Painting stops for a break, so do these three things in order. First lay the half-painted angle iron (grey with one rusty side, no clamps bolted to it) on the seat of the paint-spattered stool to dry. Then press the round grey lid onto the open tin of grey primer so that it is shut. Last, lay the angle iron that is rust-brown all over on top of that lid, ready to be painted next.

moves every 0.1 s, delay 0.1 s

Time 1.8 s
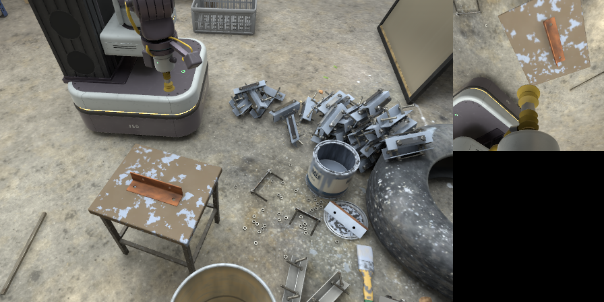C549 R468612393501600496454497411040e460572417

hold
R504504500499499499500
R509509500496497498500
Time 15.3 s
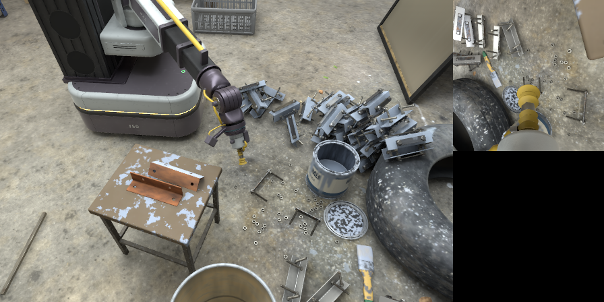C549 R516688398526583451420547536040e490645443

R557531499501492497500
R556531499500491499500
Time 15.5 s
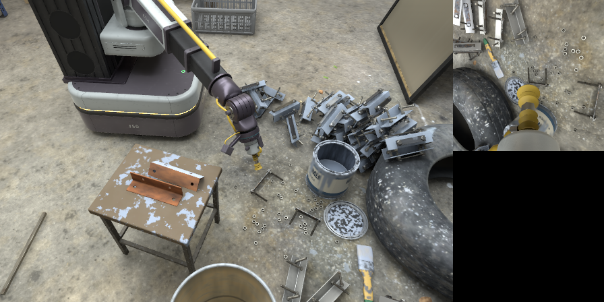C549 R528695398531583453419548533040e499650441

R557533500499490500500
R556532499500491501500
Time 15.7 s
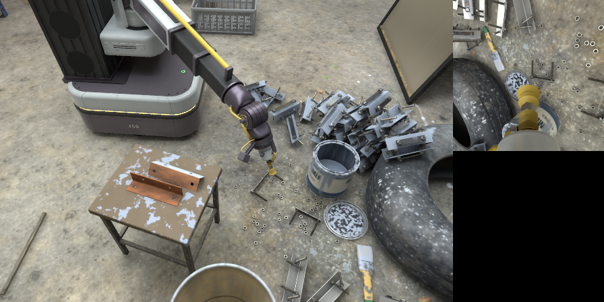C549 R540701398534583455417549527040e508656439

R556533500501491503500
R556532499502491505500
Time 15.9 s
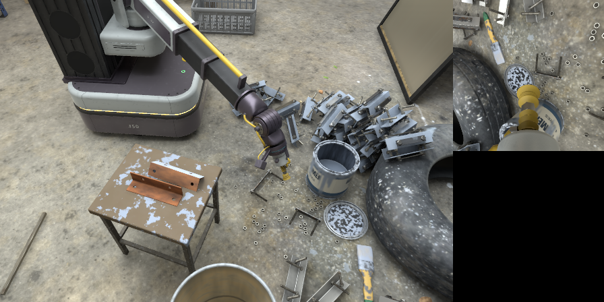C549 R551708398535583457415547522040e518662437

R557532499503491507500
R557531499505491508500
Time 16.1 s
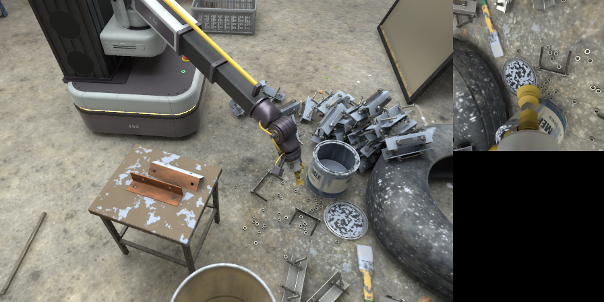C549 R562715398534586461411543517040e530667435

R558530499507491510500
R558529499510491512500
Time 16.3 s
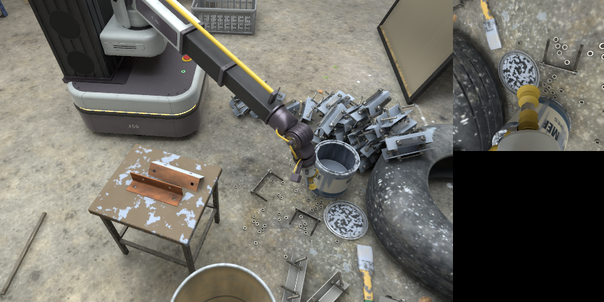C549 R574721398530590467408536513040e542671431

R559529500512492514500
R559528499515493516500
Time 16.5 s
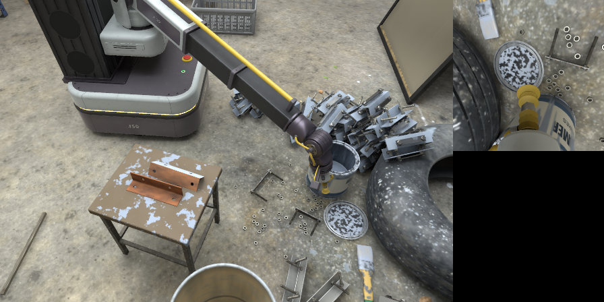C549 R586727398523594476404526510040e557675426

R555531499515493516500
R549537499515494515500
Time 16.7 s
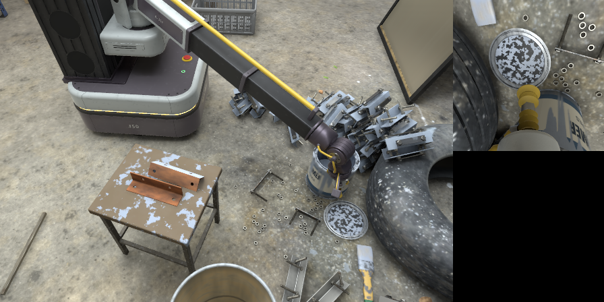C549 R597733398512598487401513508040e573679420

R539543500512496512500
R524545499508498507500
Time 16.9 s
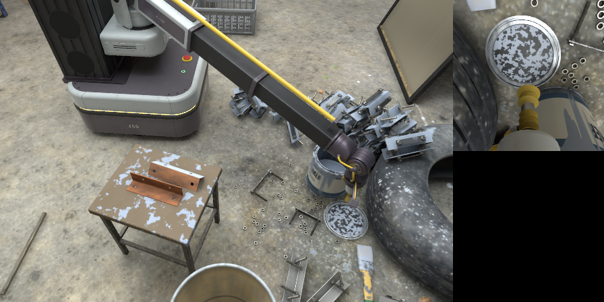C549 R606741398503600496400503505040e586686415

R511540500504498503500
R504531501502499501500
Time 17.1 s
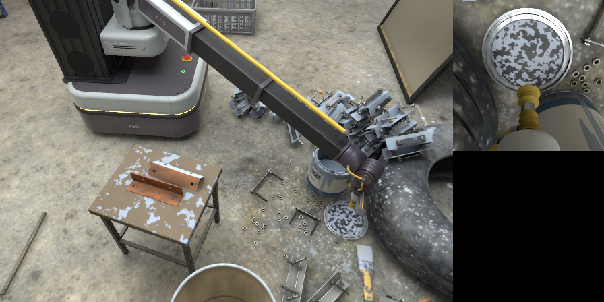C549 R609750398501600500400501504040e590694413

R501519501
hold
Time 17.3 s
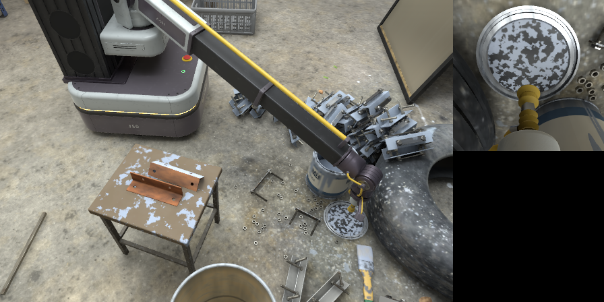C549 R609754398500600500400500504040e591699413

R500501499
hold
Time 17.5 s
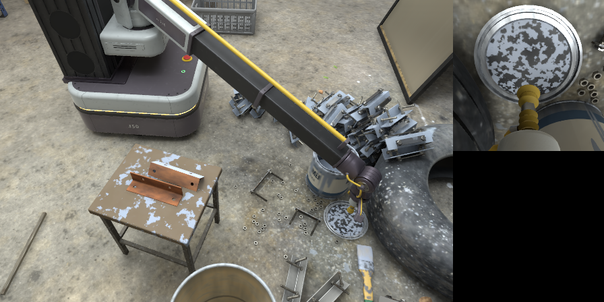C549 R609755398500600500400500504040e591699413

hold
R500507500
R500514500
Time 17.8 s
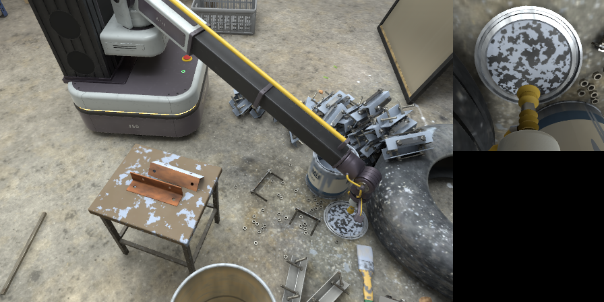C549 R609756398500600500400500504040e591700413

R500523500
R501527501500500500460
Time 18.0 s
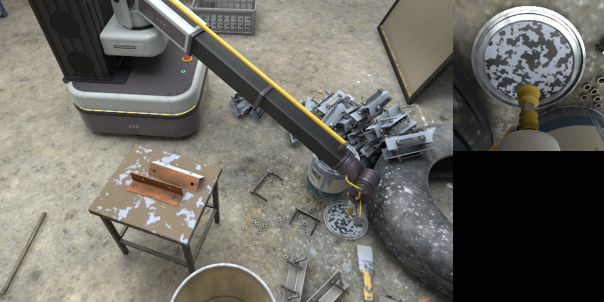C549 R609760398500600500400500504040e591703413

R500526501
R500521500
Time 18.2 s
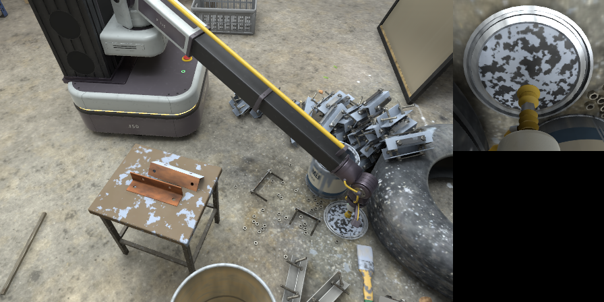C549 R609765398500600500400500504040e591709413

R500515500
R500511500
